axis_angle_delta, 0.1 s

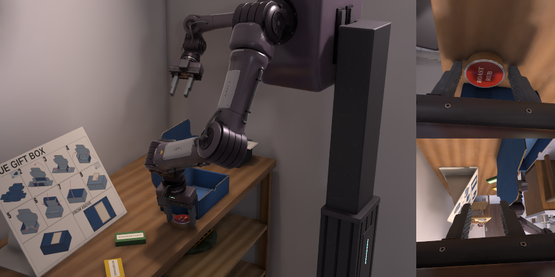R 575 -119 1100, -20 73 -65, -96 -27 -1, 40. L 335 197 819, 5 -27 -96, 98 18 0, 67. Base. Camera -599 1415 1642, 53 -77 -35, -82 -57 0

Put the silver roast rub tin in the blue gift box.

right position: 0.0 0.0 0.0
left position: 0.0 0.0 0.0; rotation: 0.62 -0.61 0.49 0.1; gripper: 6.5
base: 0.0 0.0 0.0
